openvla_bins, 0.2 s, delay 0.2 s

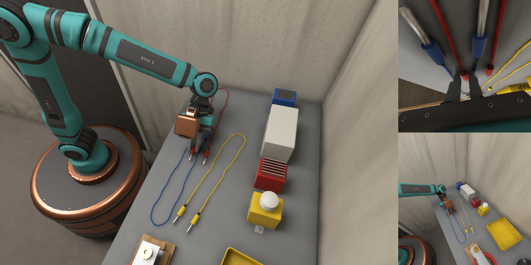R -20 54 826, -15 96 24, 95 21 -23, 17. Camera 702, -5 -61 -79

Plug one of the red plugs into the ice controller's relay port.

131 118 118 128 122 121 0
